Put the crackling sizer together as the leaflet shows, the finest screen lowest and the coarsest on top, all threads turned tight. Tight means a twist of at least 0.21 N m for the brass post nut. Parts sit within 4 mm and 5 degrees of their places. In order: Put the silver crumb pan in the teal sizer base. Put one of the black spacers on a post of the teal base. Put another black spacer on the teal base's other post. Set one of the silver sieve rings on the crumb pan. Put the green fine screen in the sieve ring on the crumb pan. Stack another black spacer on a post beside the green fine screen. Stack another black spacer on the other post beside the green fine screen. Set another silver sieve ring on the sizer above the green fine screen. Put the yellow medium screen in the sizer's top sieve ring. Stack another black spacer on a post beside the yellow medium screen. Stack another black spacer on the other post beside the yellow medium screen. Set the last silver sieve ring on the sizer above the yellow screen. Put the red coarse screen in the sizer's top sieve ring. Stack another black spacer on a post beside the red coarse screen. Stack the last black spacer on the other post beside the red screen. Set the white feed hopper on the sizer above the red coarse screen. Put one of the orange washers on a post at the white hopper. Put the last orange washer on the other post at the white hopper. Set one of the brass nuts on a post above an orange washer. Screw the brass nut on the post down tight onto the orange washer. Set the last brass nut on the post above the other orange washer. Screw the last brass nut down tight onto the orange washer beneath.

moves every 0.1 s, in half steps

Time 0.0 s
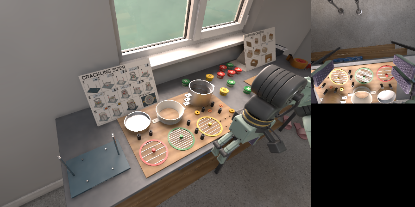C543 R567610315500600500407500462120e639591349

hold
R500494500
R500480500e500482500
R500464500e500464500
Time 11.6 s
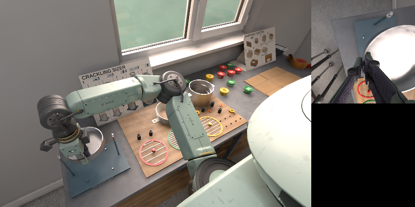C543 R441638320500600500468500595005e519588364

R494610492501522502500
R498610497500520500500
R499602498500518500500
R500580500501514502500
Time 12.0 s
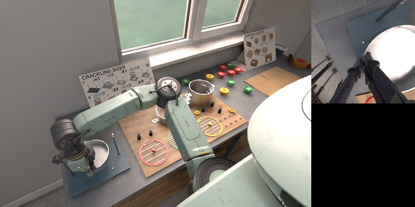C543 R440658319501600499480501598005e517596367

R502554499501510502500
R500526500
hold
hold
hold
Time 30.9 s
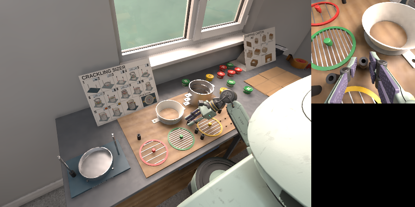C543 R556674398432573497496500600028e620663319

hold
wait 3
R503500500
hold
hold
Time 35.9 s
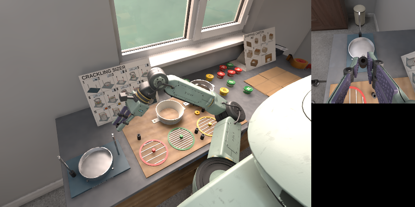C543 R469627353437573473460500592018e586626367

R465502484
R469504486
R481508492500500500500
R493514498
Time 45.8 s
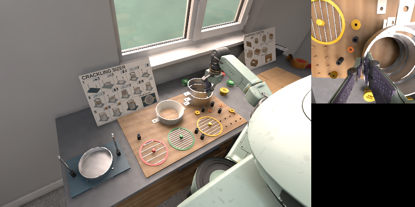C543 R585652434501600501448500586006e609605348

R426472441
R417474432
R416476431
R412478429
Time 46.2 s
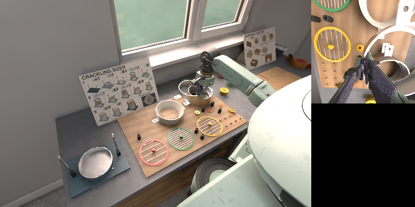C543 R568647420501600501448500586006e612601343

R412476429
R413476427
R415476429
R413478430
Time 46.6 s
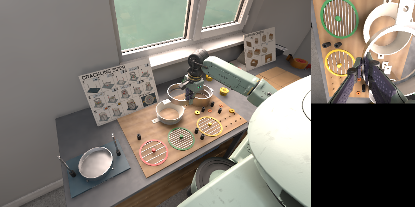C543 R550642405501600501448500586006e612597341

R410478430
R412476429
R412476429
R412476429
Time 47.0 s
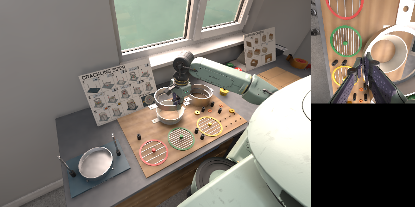C543 R532638390501600501448500586006e608592343

R412476429e465466516
R412476429e458468521
R413478430e455494536
R413478430e448498541
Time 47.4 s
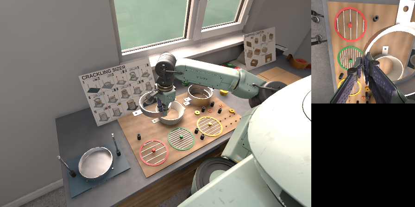C543 R513633375501600501448500586006e600586348

R413478430e443488537
R413476430e432492543
R415476429e428492541
R415478429e420494540
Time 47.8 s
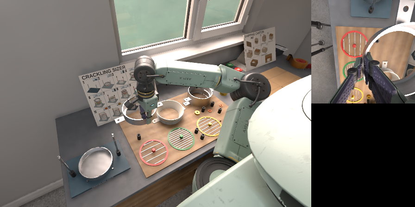C543 R495628360501600501448500586006e586584357

R412478429e412494539
R414482432e404504539
R414486432e400502533
R412490429e396494521
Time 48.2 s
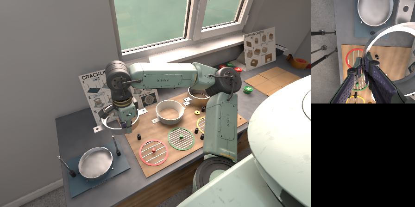C543 R477625345501600500448500586006e565584364

R413494427e393502517
R413498427e390500510
R413504430e394494499
R417510432e393510497
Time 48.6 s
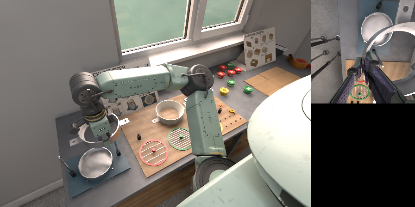C543 R459625330501600500448500586006e542583366

R423516437e402518496
R442520453
R463516470
R482508486500500503500
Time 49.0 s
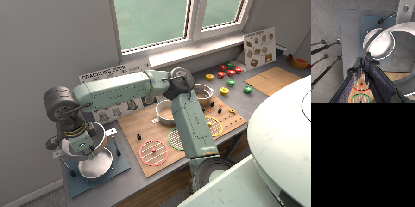C543 R448629321501600500448500585006e525585365

R495502496
hold
hold
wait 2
R500498500504500502500
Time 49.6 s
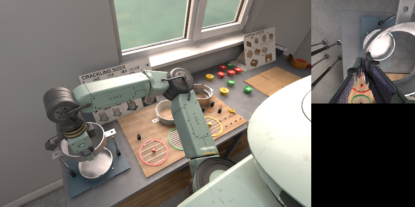C543 R447629321500600500448500586006e525585365

R500500500
R502508499504500502500
R500518500
R500530500
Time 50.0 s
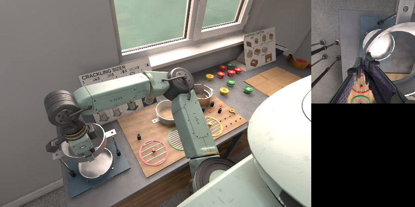C543 R448631321499600502448498586006e525585365

R500542500
R500562500
R500580500
R500588500
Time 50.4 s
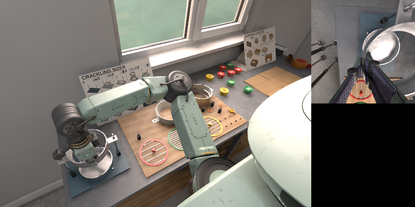C543 R447644321499600502448498585006e525590367

R500584500
R502580499
R502574499
R500554500
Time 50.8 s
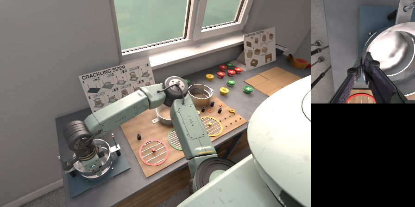C543 R448660321500600502448498585006e524598369

R500534500
R500516500
hold
hold
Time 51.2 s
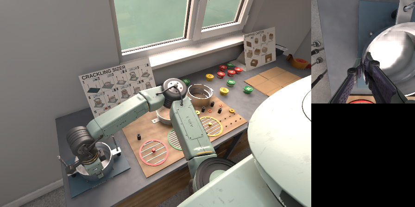C543 R448667321499600502448498585006e523600370

R500500500500500500513
hold
hold
hold
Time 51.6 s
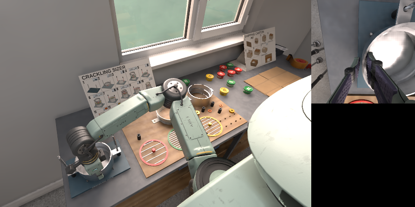C543 R448667321499600502448498585019e523600370

hold
hold
R501498502
R500482500
R501464502
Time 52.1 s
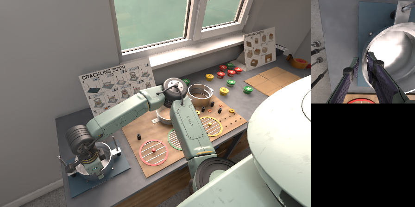C543 R448665321499600502448498585019e523599370

R511452504
R524450512499498498500
R549454526499494498500
R571464542500492500500
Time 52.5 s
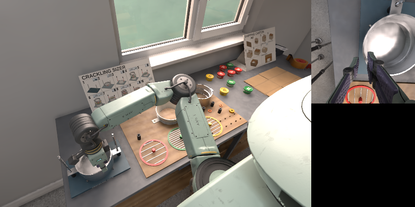C543 R453655324499600502446498584019e530595370

R587480550500492500500
R594494552499494498500
R595504554499494498500
R595510554499492498500
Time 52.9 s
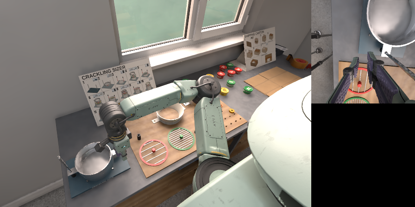C543 R474653336498600501442498581019e554598372

R595514554500492497500e611542492
R595516554500492497500e614540482
R595514554499492498500e613538471
R595514554499492498500e611538462
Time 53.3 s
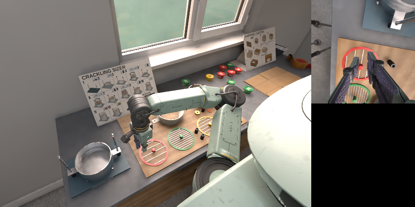C543 R494656347499600501437499578019e579606368

R594514552500492497500e605538457
R594516552500492497500e605520444
R595514554499492498500e599500431
R595514554499492498500e592506429
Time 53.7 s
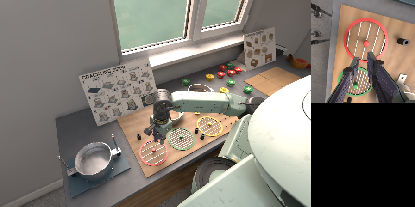C543 R514659358499600500433499574019e601611356

R594514552500494497500
R592516553502494499500e569508429
R589514553502492499500e559490429
R583512548500492497500e549494439
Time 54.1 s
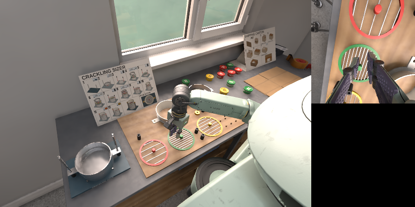C543 R533662369500600500429500570019e617613341

R565508537e533508458
R542506523500498500500
R521502512
hold
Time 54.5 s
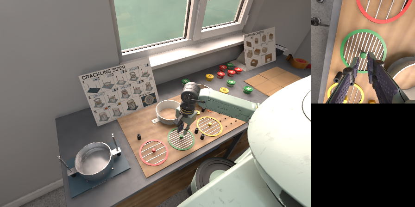C543 R541663373499600500427500569019e622615334

hold
hold
R500514500500500497515
R498530501
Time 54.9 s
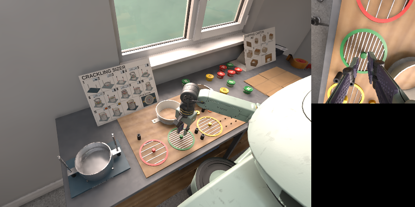C543 R541665373501600500428500569022e622615335

R498542501500498500500
R500544500
R500538500
R500532500
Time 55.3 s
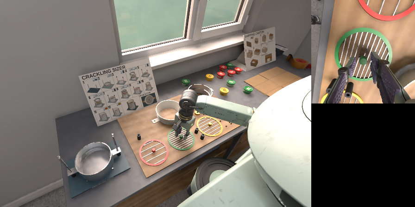C543 R541673374500600500427500568034e622619335

R500518500
hold
hold
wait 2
R500500500500500500474
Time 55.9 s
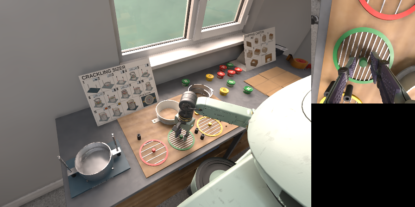C543 R541675374500600500427500568034e622620335

hold
hold
hold
hold
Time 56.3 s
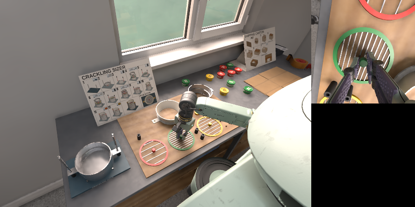C543 R541675374500600500427500568017e622620335

hold
hold
hold
hold
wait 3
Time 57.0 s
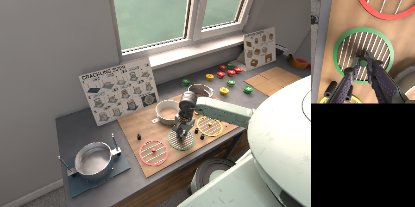C543 R541675374500600500427500568016e622620335

R500490500
R500474500
R489460496
R472456489
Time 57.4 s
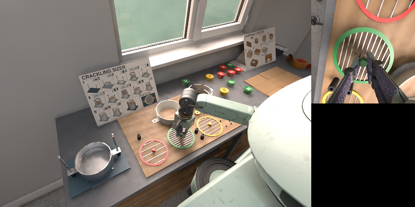C543 R539669373500600500427500568016e622618335

R450450483
R430442477
R418432471
R416430471
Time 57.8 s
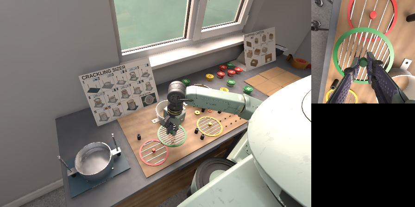C543 R525657368501600500427500568016e613609345

R416430471
R413428470
R414430469
R412428469
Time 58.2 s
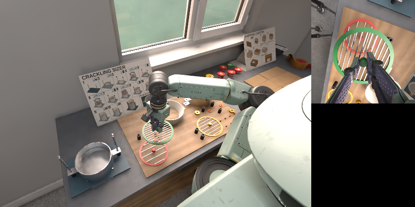C543 R507642361501600500427501568016e597597355

R413430470
R412432469
R409440468
R402448466e398466527
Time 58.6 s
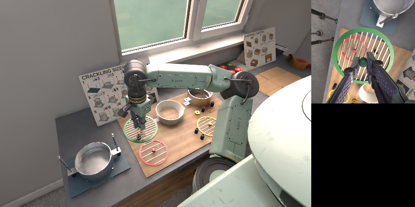C543 R488628355501600500427501568016e579585361

R398462464e388486531
R395476463e387488522
R391486461e382498519
R390494460501502502500e379510515
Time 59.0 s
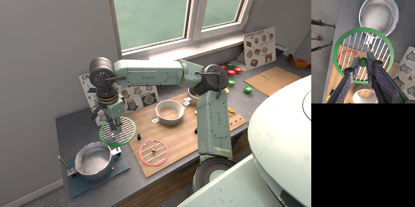C543 R466623347501600500427501568016e554582366

R391504461
R390508463
R399520465
R418538471
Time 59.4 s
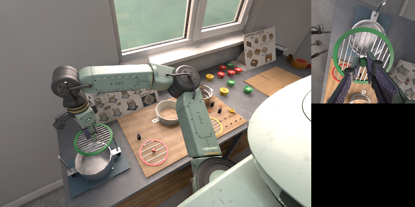C543 R444626339501600500428501569016e530582364

R444558482500500503500
R468576491
R489578498
R498566501
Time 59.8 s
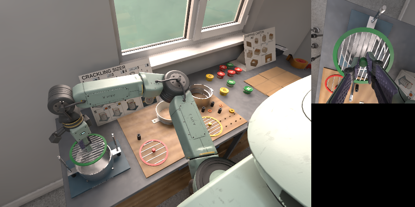C543 R438641337501600500428500569016e522588365

R501540502
R503516500
hold
hold
hold
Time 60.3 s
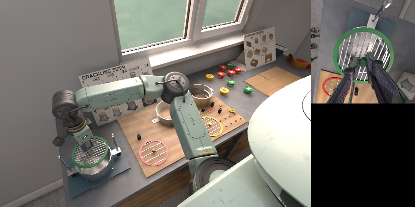C543 R438644337500600500428500569016e523591367

R499518498
R499538498
R500546500
R500542500
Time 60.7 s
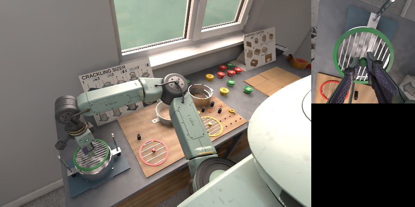C543 R438651337500600500428500569016e522593367

R500530500
R500528500
R500534500
R500542500
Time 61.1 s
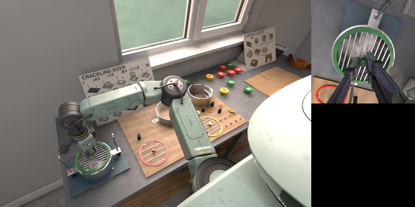C543 R438658337500600500428500569016e522596368

R500542500
R500532500
R502518499
R500506500
